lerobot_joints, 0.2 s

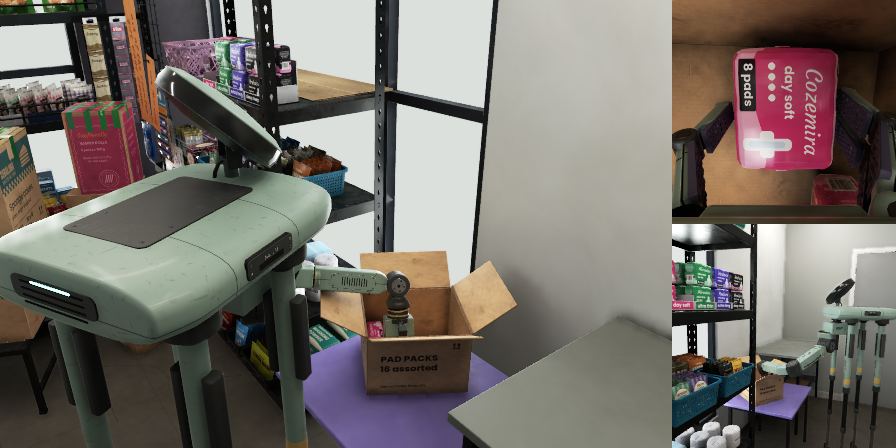R joints -38 70 100 96 93 82 90, 645 -157 598, -27 -17 -95, -52 86 0, 93. Torso joints 601. Base. Camera -613 -627 1641, 81 43 -40, 46 -89 -2
{"j1.pos": -38.2, "j2.pos": 69.7, "j3.pos": 100.0, "j4.pos": 96.2, "j5.pos": 92.7, "j6.pos": 82.3, "j7.pos": 90.2, "grip.pos": 77, "t1.pos": 601.2, "forward.pos": 0.0, "left.pos": 0.0, "turn_left.pos": 0.0}

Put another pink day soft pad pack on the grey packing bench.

{"j1.pos": -38.2, "j2.pos": 69.0, "j3.pos": 100.6, "j4.pos": 95.5, "j5.pos": 93.5, "j6.pos": 81.6, "j7.pos": 90.6, "grip.pos": 77, "t1.pos": 601.6, "forward.pos": 0.0, "left.pos": 0.1, "turn_left.pos": 0.0}
